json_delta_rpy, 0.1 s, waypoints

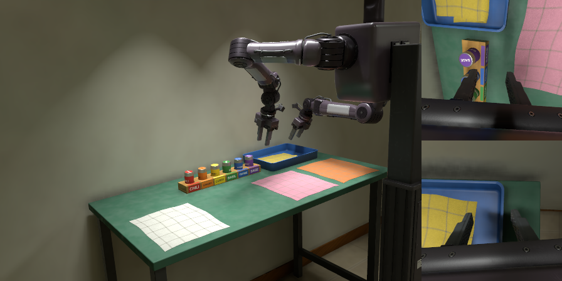R 653 -209 920, 49 7 -87, 14 -99 0, 60. L 488 162 991, 26 1 -96, -96 1 -26, 45. Base. Camera -822 1298 1412, 82 -53 -23, -56 -83 -6

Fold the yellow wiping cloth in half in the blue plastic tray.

{"right": {"position": {"x": -0.5, "y": 2.7, "z": 0.9}, "rotation": {"roll": -0.4, "pitch": -0.1, "yaw": -0.4}}, "left": {"position": {"x": -0.6, "y": 4.1, "z": -0.3}, "rotation": {"roll": -0.4, "pitch": -0.1, "yaw": -0.1}}, "base": {"forward": -0.1, "left": 1.9, "turn_left": 0.0}}
